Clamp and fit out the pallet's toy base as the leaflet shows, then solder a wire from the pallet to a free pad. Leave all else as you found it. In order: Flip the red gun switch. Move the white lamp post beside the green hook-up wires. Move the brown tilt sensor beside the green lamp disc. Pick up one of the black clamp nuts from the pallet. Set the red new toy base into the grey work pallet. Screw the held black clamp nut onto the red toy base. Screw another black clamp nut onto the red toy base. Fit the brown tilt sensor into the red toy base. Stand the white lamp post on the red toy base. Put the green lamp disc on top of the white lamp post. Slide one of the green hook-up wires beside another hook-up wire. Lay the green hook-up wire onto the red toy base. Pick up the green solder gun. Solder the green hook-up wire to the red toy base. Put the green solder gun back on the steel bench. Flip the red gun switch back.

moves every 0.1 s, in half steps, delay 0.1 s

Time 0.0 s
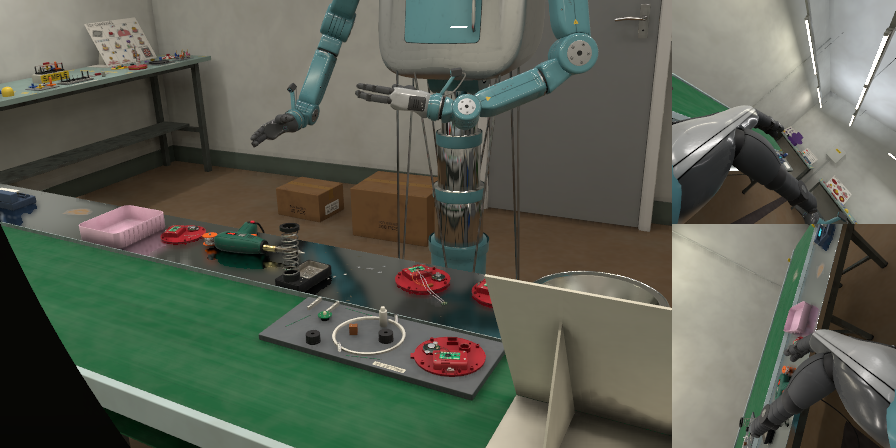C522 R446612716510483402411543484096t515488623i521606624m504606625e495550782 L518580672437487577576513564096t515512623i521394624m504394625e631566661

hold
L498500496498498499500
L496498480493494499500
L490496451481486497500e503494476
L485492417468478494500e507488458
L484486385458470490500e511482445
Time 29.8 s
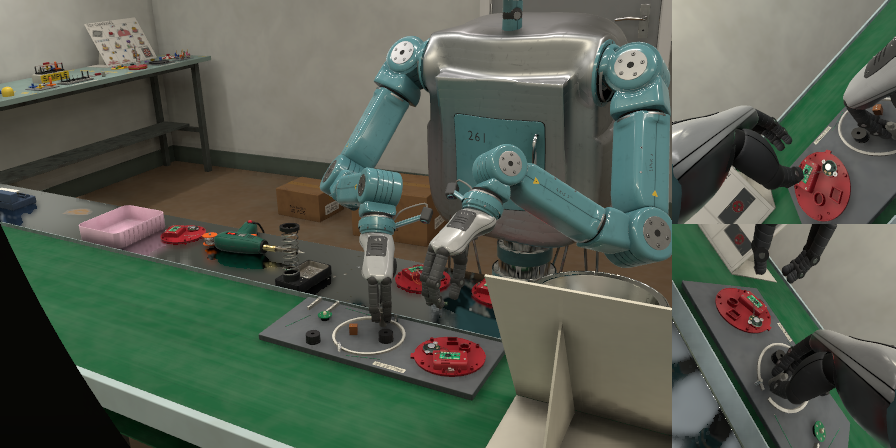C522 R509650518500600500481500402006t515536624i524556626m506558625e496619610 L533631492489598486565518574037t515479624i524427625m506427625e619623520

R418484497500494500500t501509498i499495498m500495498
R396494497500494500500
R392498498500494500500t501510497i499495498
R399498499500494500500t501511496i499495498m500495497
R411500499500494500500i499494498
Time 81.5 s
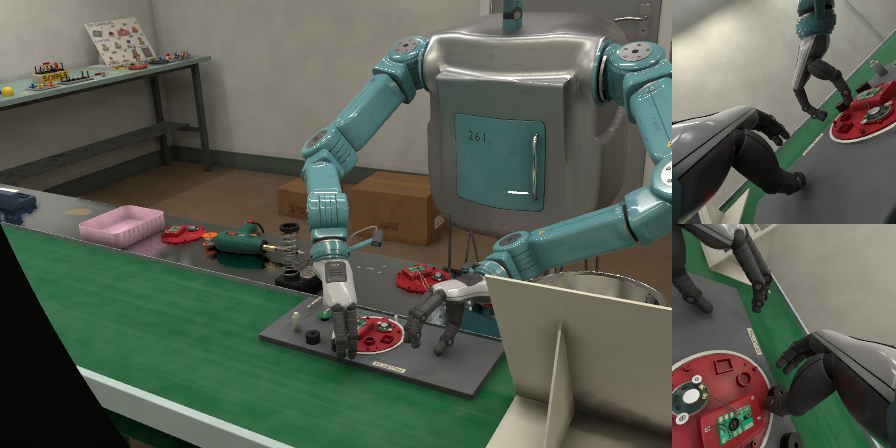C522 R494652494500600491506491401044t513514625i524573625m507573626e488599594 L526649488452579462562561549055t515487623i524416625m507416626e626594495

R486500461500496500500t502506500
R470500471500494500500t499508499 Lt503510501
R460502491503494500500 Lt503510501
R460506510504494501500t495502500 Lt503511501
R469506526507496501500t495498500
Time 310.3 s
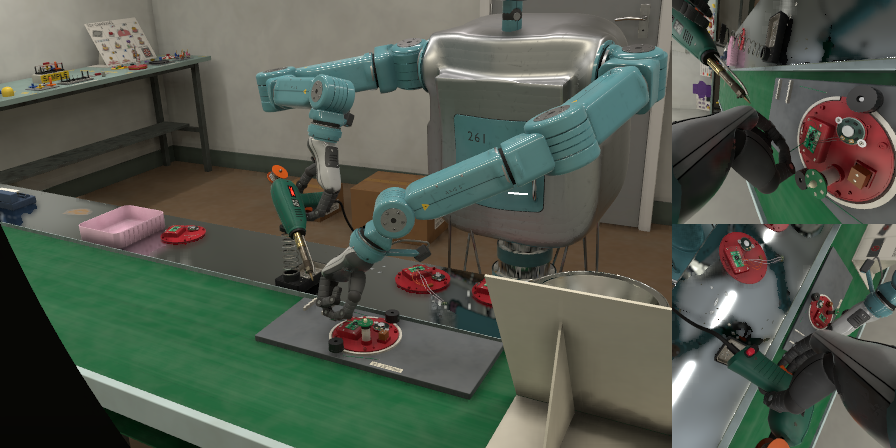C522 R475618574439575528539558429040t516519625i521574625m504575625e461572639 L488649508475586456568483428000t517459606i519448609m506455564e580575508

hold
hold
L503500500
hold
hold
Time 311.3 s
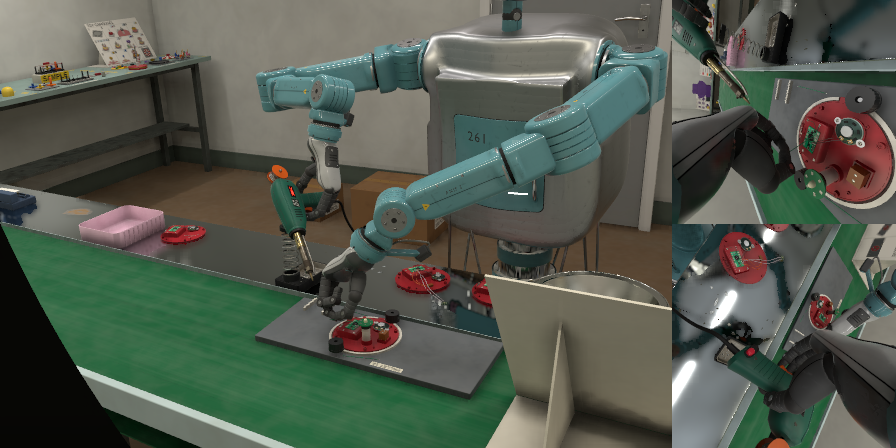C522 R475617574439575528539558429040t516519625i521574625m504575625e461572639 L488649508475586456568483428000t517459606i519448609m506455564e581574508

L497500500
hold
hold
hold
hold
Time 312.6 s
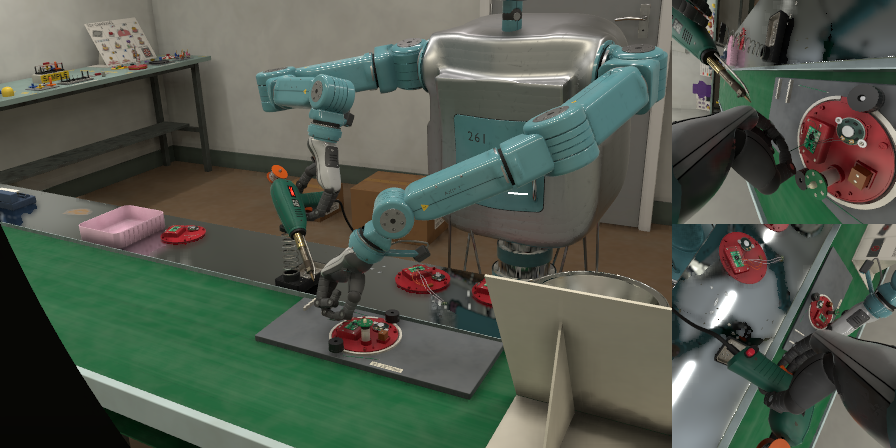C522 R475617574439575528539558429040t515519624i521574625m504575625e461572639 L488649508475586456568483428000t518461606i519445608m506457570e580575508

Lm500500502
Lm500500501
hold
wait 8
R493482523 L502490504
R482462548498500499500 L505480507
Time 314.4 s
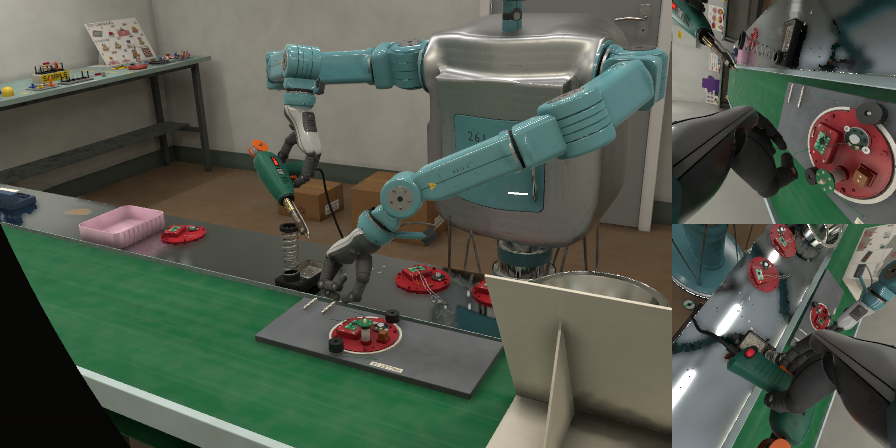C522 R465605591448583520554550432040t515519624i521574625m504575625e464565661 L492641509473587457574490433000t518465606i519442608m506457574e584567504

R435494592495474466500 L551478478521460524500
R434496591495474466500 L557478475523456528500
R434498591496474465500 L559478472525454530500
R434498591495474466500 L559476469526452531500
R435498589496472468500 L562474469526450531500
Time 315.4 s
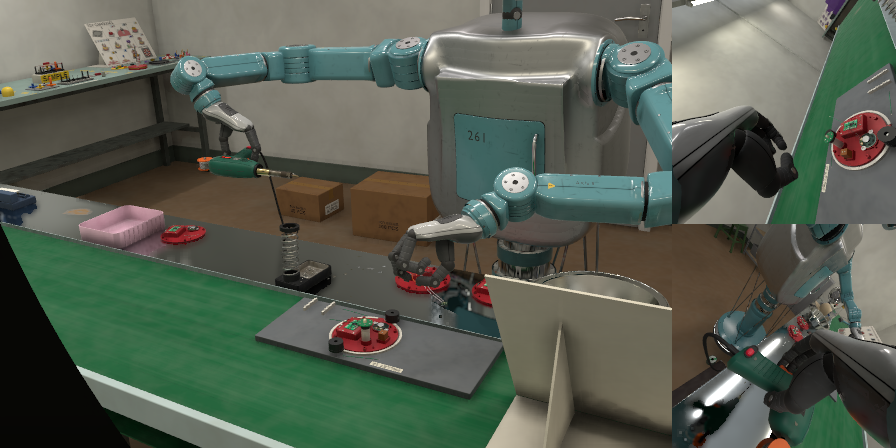C522 R435613634500600499593500463040t515519625i521574625m504575625e470563677 L522627495459585468586548516000t518465606i519442608m506457574e633594496

R499606502503498500500 L548484478519462524500
R500606500 L536488484515470519500
R500604500e491522476 L526492488511478512500
R500592500 L514496493505488507500
R500576500
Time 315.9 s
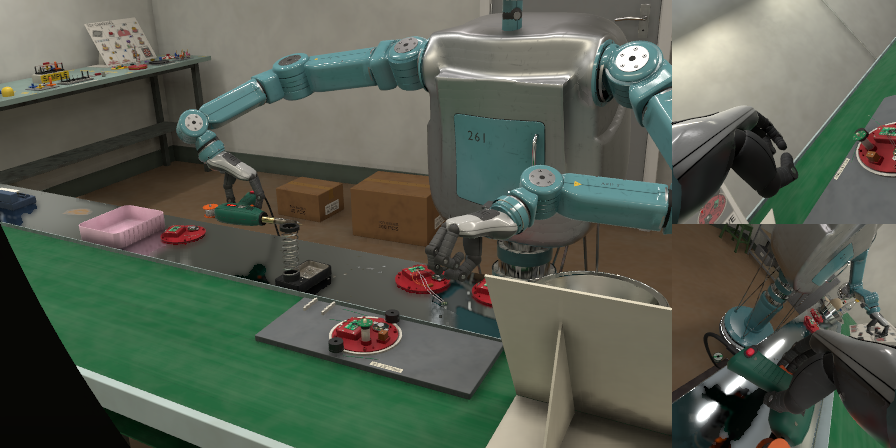C522 R435641635501600500593499464040t515519625i521574625m504575625e468570671 L532623491453582468568557546000t518465606i519442608m506457574e643601501

R502562501
R500544500
R500526500
R501516498 L501500498
R500514500
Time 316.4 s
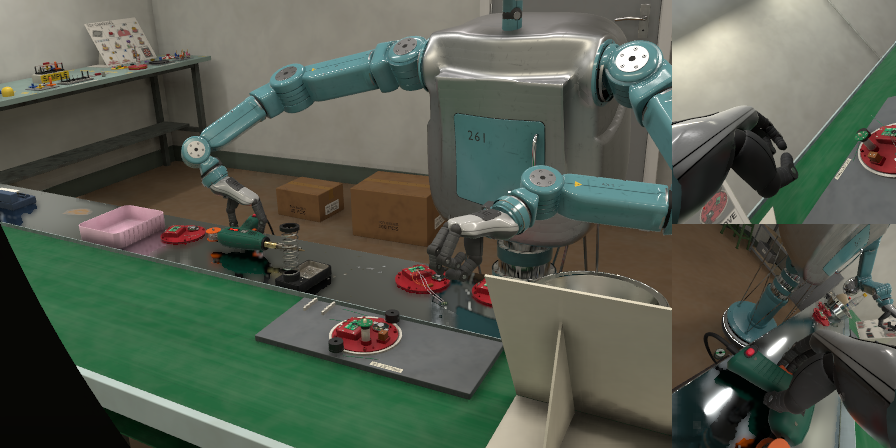C522 R435655635501600500593499464040t515519625i521574625m504575625e467576666 L533623491453582467567558546000t518465606i519442608m506457574e644601501

R500512500
R500510500
R500506500
R500502500
hold
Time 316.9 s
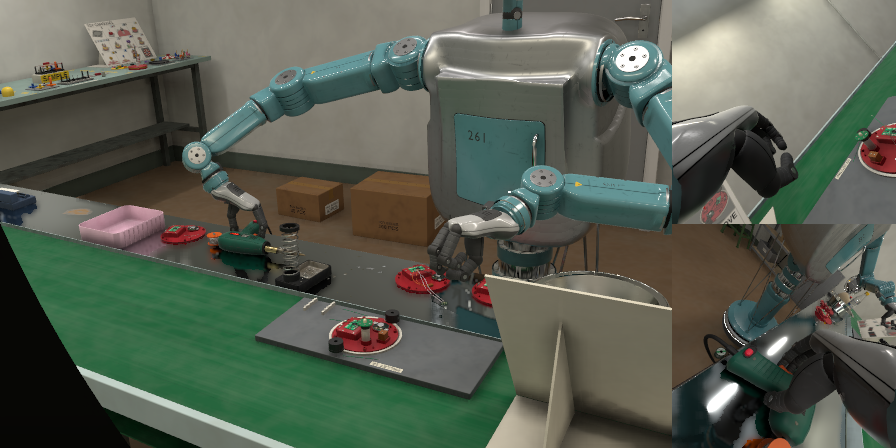C522 R435658635500600500593500464040t515519625i521574625m504575625e467578665 L533623490453582467567558546000t518465606i519442608m506457574e644601501

hold
hold
hold
hold
hold
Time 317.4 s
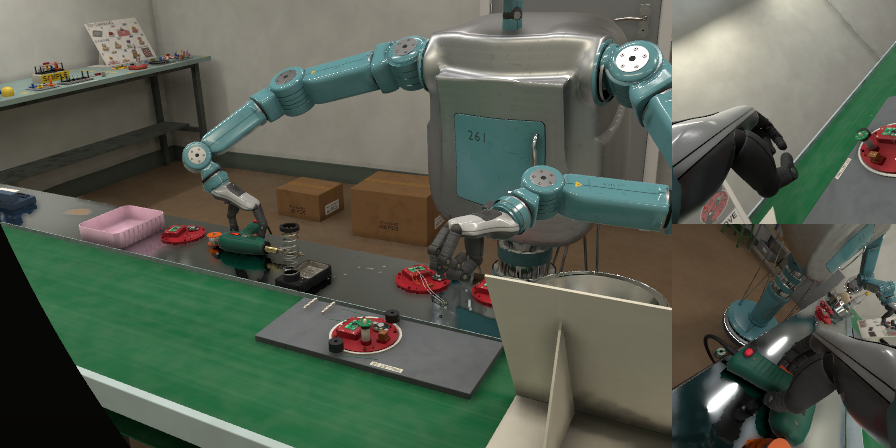C522 R435658635500600500593500464040t516519625i521574625m504575625e467578665 L533623490453582467567558546000t518465606i519442608m506457574e644601501

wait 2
R500502500t501514497i500491498m500495498
Rt500502500i500498500m500499500
Rt500499500i500501500m500501500
Rt500499500i500502500m500502500
Rt500499500i500501500m500502500
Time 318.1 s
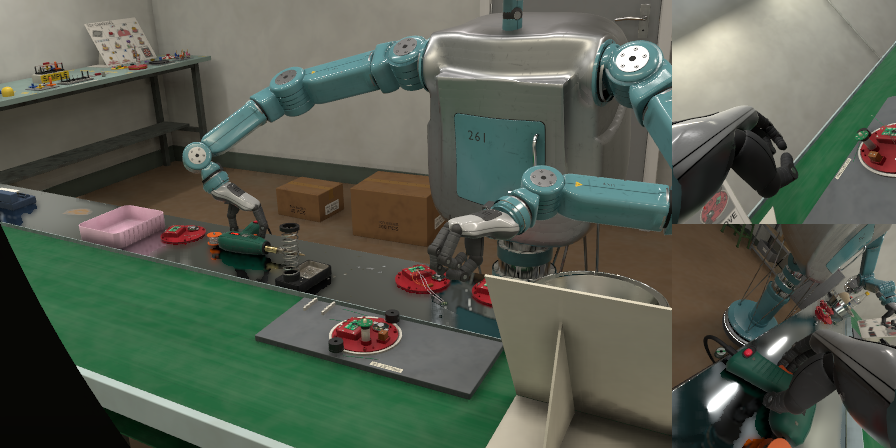C522 R435658635500600500593500464044t516517625i521575626m504576625e467578665 L533623490453582467567558546000t518465606i519442608m506457574e644601501

Rt500499500i500501500m500501500
Rt500494500i500505500m500506500
Rt499491500i500508500m500509500
Rt499492499i500508499m500509499
Rt500497500i500504500m500504500
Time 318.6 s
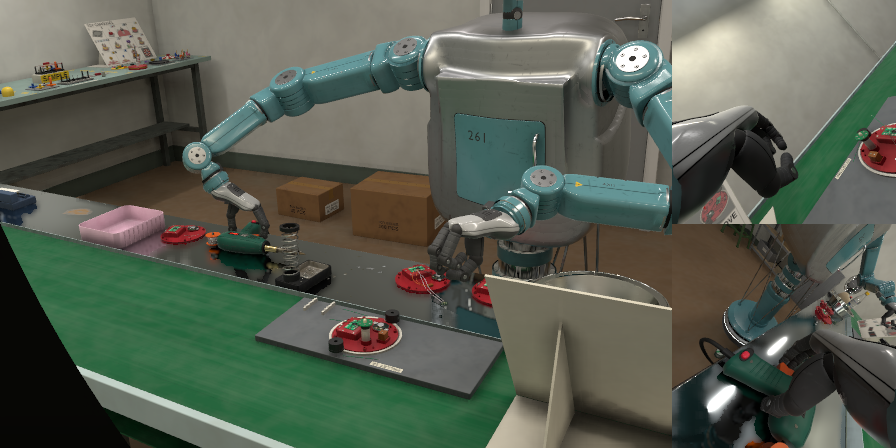C522 R435658635500600500593500464058t515510625i521583626m504584625e467578665 L533623490453582467567558546000t518465606i519442608m506457574e644601501

Ri500500499m500499500
Rt500502500i500498500m500497500
Rm500497500
hold
hold
R500478500
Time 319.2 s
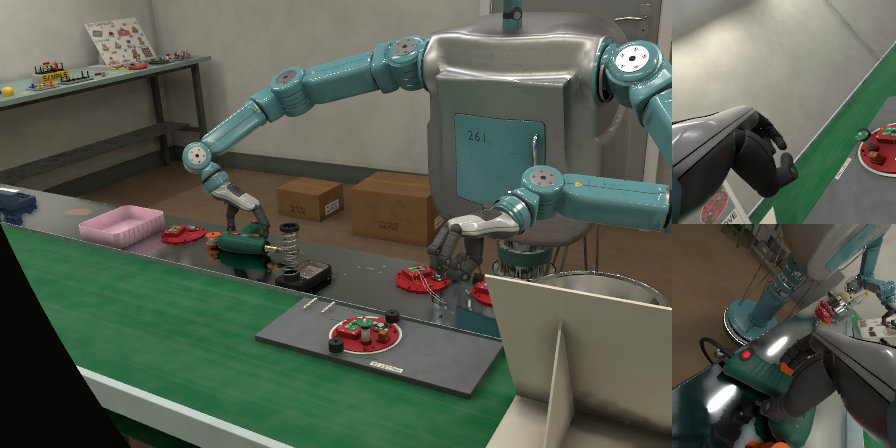C522 R435658635500600500593500464062t515508624i521585625m504585625e467578665 L533623490453582467567558546000t518465606i519442608m506457574e644601501

R502454501
R508442512502504504500
R517444523502510507500
R523458534503516508500
R529476539505518510500
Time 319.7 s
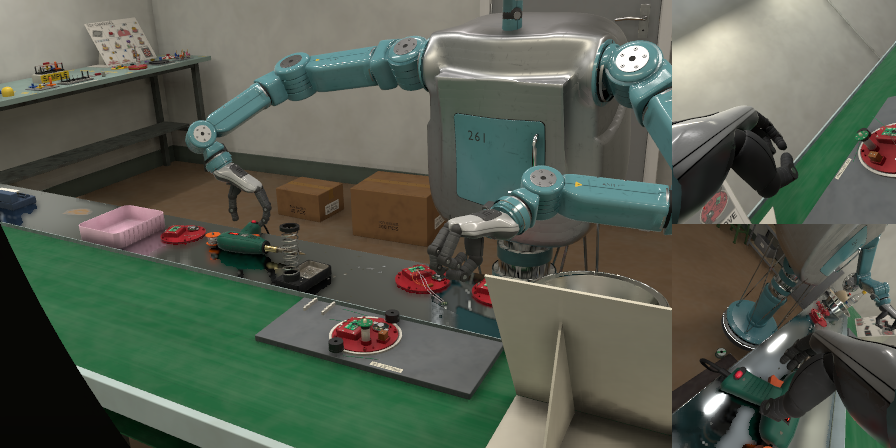C522 R437646638496600501592504460062t515508624i521585625m504585625e469571674 L533623490452582467567558546000t518465606i519442608m506457574e644601501

R526486534503516508500
R520490526503512505500
R509496514
hold
R500500500
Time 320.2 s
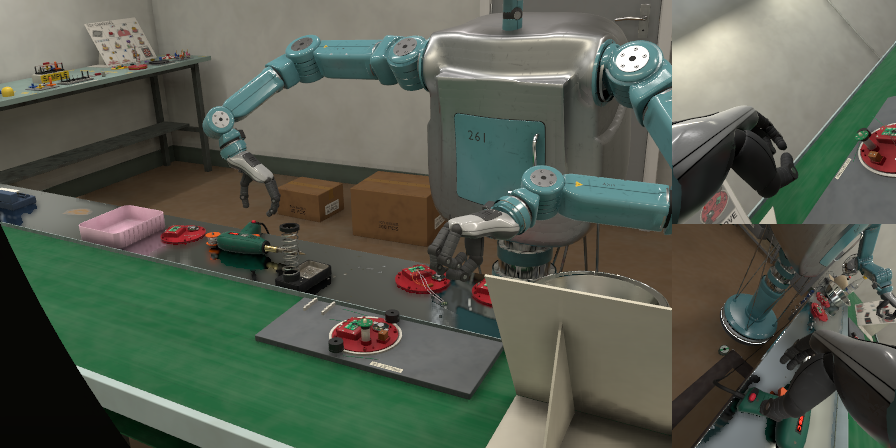C522 R442643645491599505586510451062t515508624i521585625m504585625e476562685 L533623490453582467567558546000t518465606i519442608m506457574e644601501

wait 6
R497502500
hold
R500500500
hold
hold
R509514502
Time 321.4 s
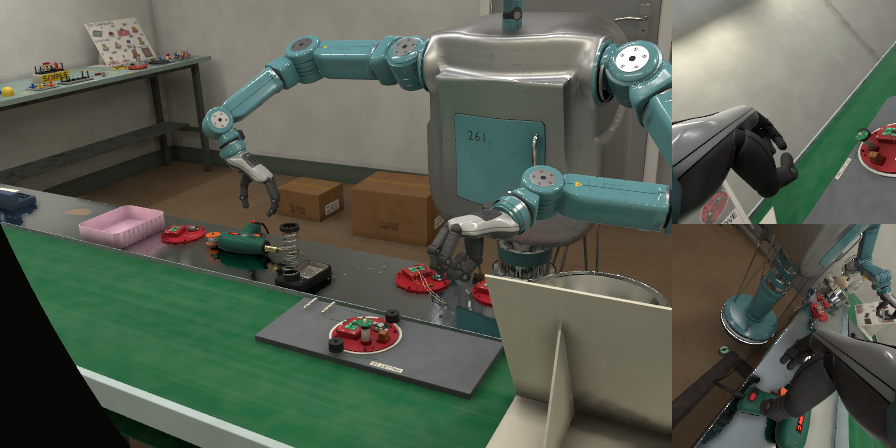C522 R441643645491599505586510451062t515508624i521585625m504585625e476562685 L533623490453582467567558546000t518465606i519442608m506457574e644601501

R517526505
R517530505
R511530502
R506528500
R502522501
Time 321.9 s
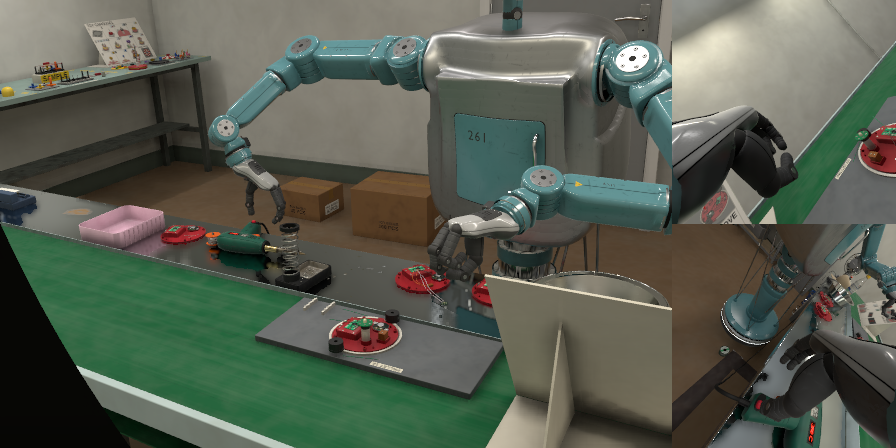C522 R445649646491599505586510451062t515508624i521585625m504585625e476563685 L533623490453582467567558546000t518465606i519442608m506457574e644601501

R500518503
R500512500
R503508497
R507508495
R510506495
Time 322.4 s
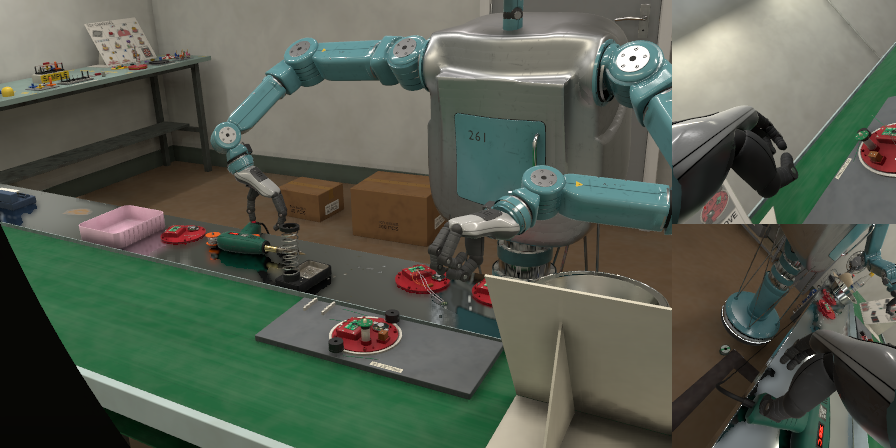C522 R445653646491599505586511451063t515507624i521585625m504585625e475564684 L533623490452582467567558546000t518465606i519442608m506457574e644601501

R511506494
R511506494498500499500t500504500
R510504495t500506500
R507498498
R503488497t499505501
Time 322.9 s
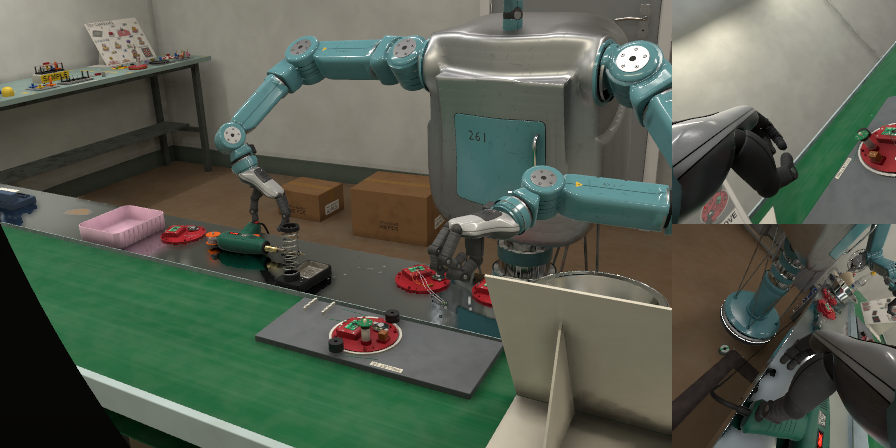C522 R447653645490599505586511450064t516506624i521585625m504585625e476563685 L533623490453582467567558546000t518465606i519442608m506457574e644601501

R498478499t499505501
R496470502t499502500
R490464505t500499500
R485462508t500497500
R485466508
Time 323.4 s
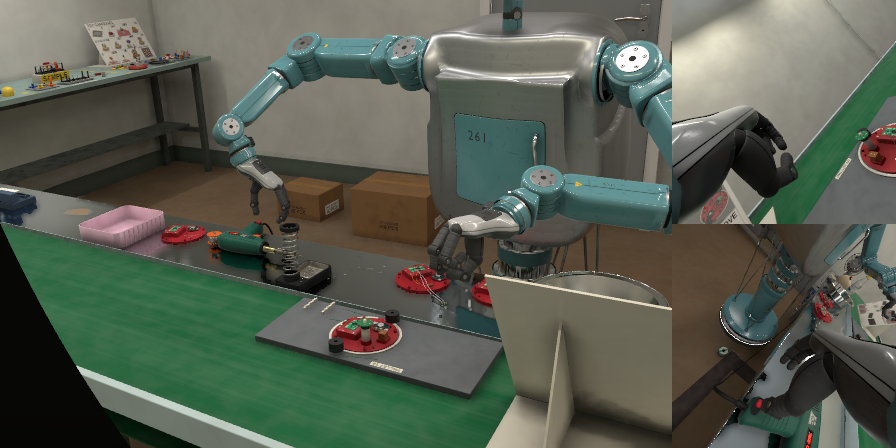C522 R447647645491599505586510451059t515511624i521585625m504585625e477561687 L533623490453582467567558546000t518465606i519442608m506457574e644601501

R488474508
R493484505
hold
hold
hold
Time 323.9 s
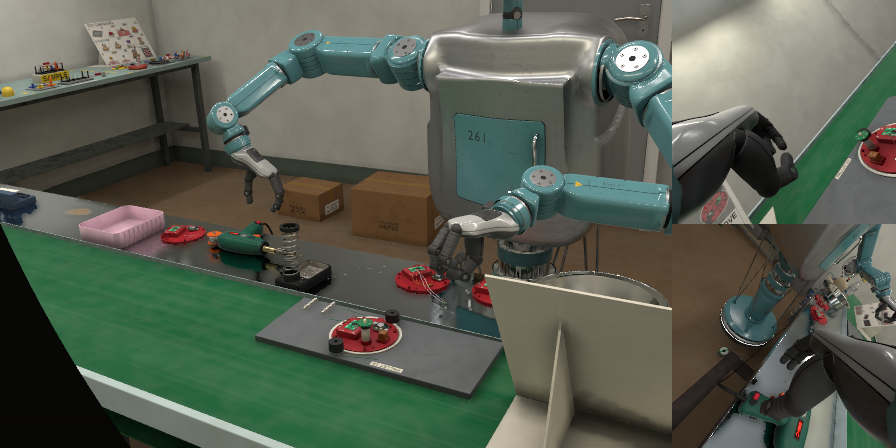C522 R444641647491599505586510451062t515508625i521585625m504585625e478560687 L533623490453582467567558546000t518465606i519442608m506457574e644601501

hold
hold
hold
hold
hold
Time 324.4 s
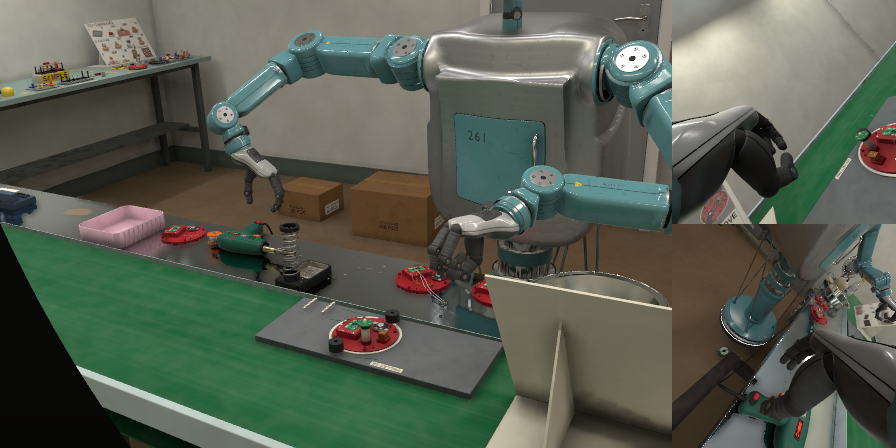C522 R444641647491599505586510451062t515508625i521585625m504585625e478560687 L533623490453582467567558546000t518465606i519442608m506457574e644601501

hold
R510482506494512495500t500497499i500503500m500503500e512496516 L500488500t500503500i500497500
R521460513488524489500t500491499i500509500m500509500 L499478502t500508501i499491500
R531442519483536485500t501491500 L502476501t499512501i498486500
R537436522482542481500 L500480500t499515501i498485500
R538432523482544481500 L500488500t497511500
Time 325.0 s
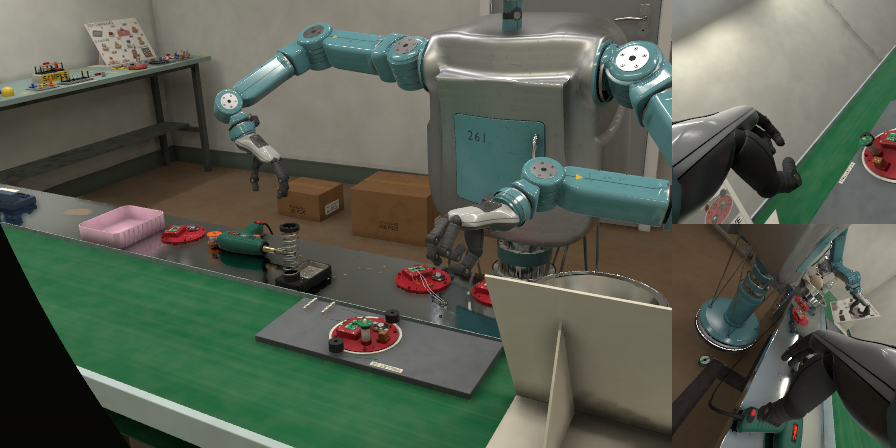C522 R449632649499600497575498434078t515500624i521593625m504593625e483556693 L533619491453582467567558546015t517474607i517431608m506457574e644600500

R537434522480542483500 Lt498507500
R533442521482536484500
R528452517483530485500e553488531
R522464511489524488500e546504527 Lt501501500
R516474509492518491500e537512522
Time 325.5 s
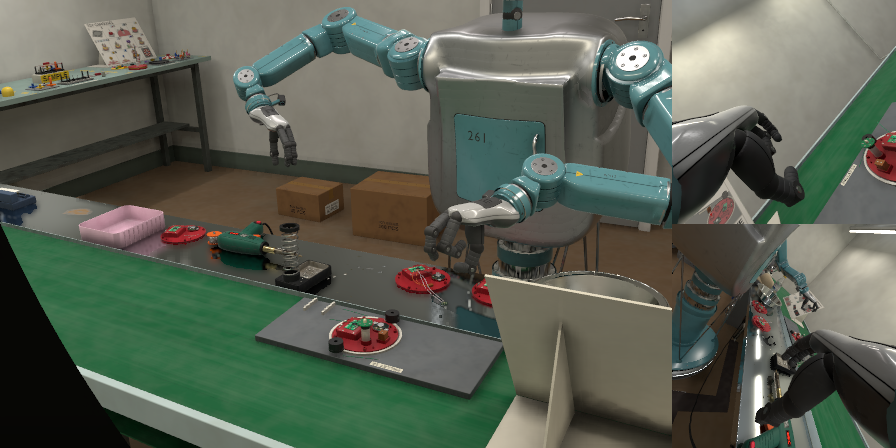C522 R459616654510597480547478415080t515499625i521594625m504594625e499548704 L533618491453582467567558546028t515483607i516423608m506457574e643599500

R509486505e519510512
R503496503498502499500
hold
hold
hold
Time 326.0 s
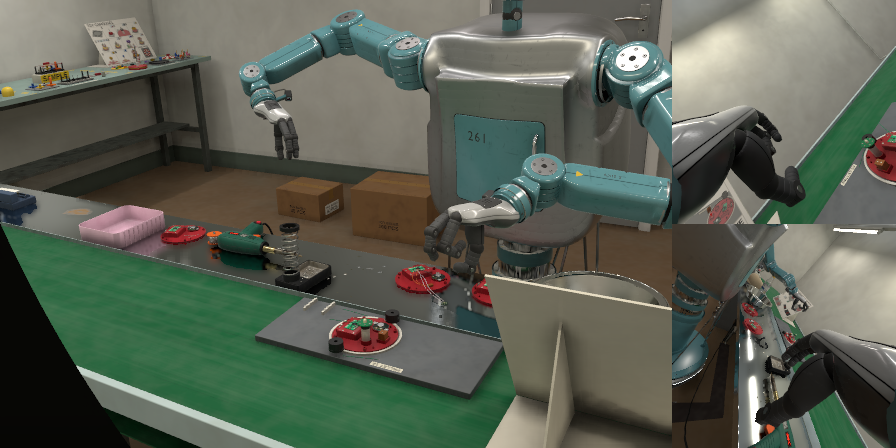C522 R460613655511597477541474413080t515499625i521594625m504594625e504550707 L533618491453582467567558546028t516483607i516423608m506457574e643600500

hold
hold
hold
hold
hold
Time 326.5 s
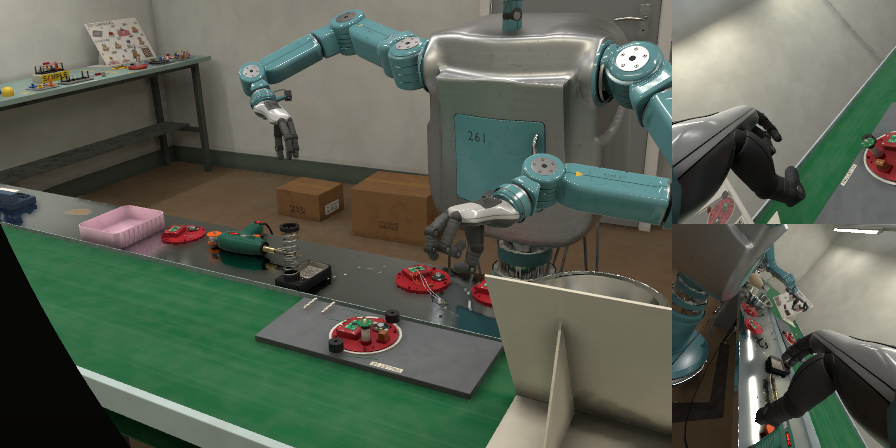C522 R460613655511597477541474413080t515499625i521594625m504594625e504550707 L533618491453582467567558546028t516483607i516423608m506457574e643600500

done
